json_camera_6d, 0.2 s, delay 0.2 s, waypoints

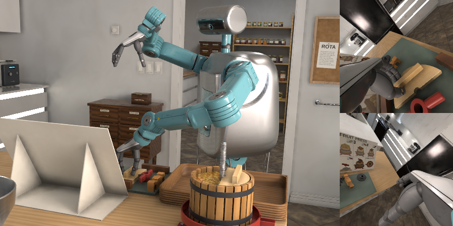R -167 -203 1581, -3 98 18, -99 -1 -14, 96, tips 15 -12 123, 21 106 124, 4 106 125. L -156 215 1404, -3 98 18, 95 8 -30, 26, tips 15 -26 125, 24 -67 125, 7 -68 126. Base. Camera 506, 3 -98 -18
{"right": {"position": [-0.167, -0.203, 1.581], "rotation": [0.141, 0.178, -0.974, -0.990, -0.006, -0.144], "gripper": 0.096, "thumb": [0.015, -0.012, 0.123], "index": [0.021, 0.106, 0.124], "middle": [0.004, 0.106, 0.125]}, "left": {"position": [-0.156, 0.215, 1.404], "rotation": [0.305, -0.161, 0.938, 0.952, 0.083, -0.296], "gripper": 0.026, "thumb": [0.015, -0.026, 0.125], "index": [0.024, -0.067, 0.125], "middle": [0.007, -0.068, 0.126]}, "base": [0.000, 0.000, 0.000]}

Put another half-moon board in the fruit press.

{"right": {"position": [-0.167, -0.203, 1.580], "rotation": [0.141, 0.178, -0.974, -0.990, -0.002, -0.143], "gripper": 0.096, "thumb": [0.015, -0.012, 0.123], "index": [0.021, 0.106, 0.124], "middle": [0.004, 0.106, 0.125]}, "left": {"position": [-0.156, 0.215, 1.404], "rotation": [0.313, -0.160, 0.936, 0.949, 0.084, -0.303], "gripper": 0.010, "thumb": [0.015, -0.035, 0.125], "index": [0.024, -0.059, 0.125], "middle": [0.007, -0.057, 0.126]}, "base": [0.000, 0.001, -0.001]}
